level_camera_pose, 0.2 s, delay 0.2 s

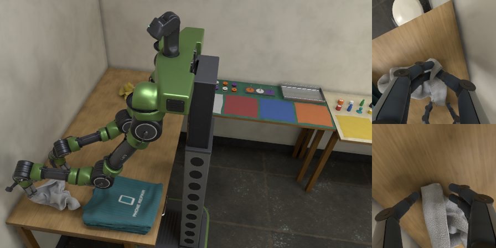R -636 1321 1085, 0 100 0, 90 -1 -44, 58, tips 0 -38 146, 12 37 147, -12 37 147. L -720 1257 892, 0 100 0, -82 0 57, 0, tips 0 6 143, 12 -8 145, -12 -7 144. Base. Camera 2113, 3 65 76, 100 -5 0
R341830521500600500590499456058t500500500i500500500m500500500 L320814473500600500418500557000t500500500i500500500m500500500 B500500500

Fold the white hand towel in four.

R340834522500600500590500456048t500504499i500497499m500496499 Lt500483490i500516493m500513494
